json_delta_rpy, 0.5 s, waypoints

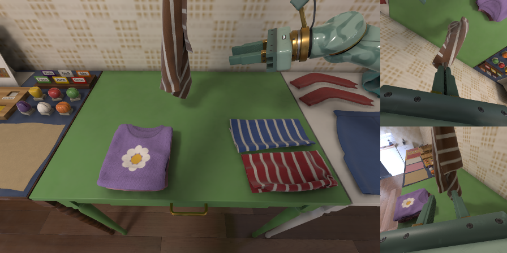R 591 -115 1083, 30 90 -33, 95 -29 5, 34. L 631 29 1296, 43 -1 -90, -28 95 -14, 2. Base. Head 0 50. Camera 168 0 1308, 64 0 -77, 0 -100 0

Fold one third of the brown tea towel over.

{"right": {"position": {"x": -19.5, "y": 33.1, "z": 0.3}, "rotation": {"roll": 2.5, "pitch": 0.5, "yaw": -16.9}, "grip": 0.28}, "left": {"position": {"x": 0.3, "y": 0.2, "z": 0.0}, "rotation": {"roll": 0.1, "pitch": 0.0, "yaw": -0.1}, "grip": 0.00}}
